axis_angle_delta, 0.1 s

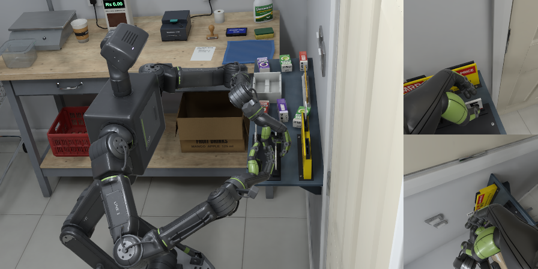R 501 -142 208, 5 84 54, 62 40 -68, 27, tips 15 26 125, 24 68 126, 7 67 126, -10 41 66, -21 39 59. L 525 -4 85, 8 -42 -91, -98 -19 0, 22, tips 15 -28 124, 24 -65 125, 6 -65 125, -10 -40 66, -21 -40 59. Base. Camera 707 -1403 1188, -24 78 -58, 97 22 -10

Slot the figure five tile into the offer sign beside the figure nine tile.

right position: 0.0 0.0 0.0; gripper: 2.7; thumb: 0.0 0.0 0.0; index: 0.0 0.0 0.0; middle: 0.0 0.0 0.0; ring: 0.0 0.0 0.0; little: 0.1 0.0 0.0
left position: 0.0 0.0 -0.7; rotation: 0.84 0.30 0.46 0.1; gripper: 2.3; thumb: 0.0 0.0 0.0; index: 0.0 0.0 0.0; middle: 0.0 0.0 0.0; ring: 0.0 0.1 0.0; little: 0.0 0.0 0.0
base: 0.0 0.0 0.0
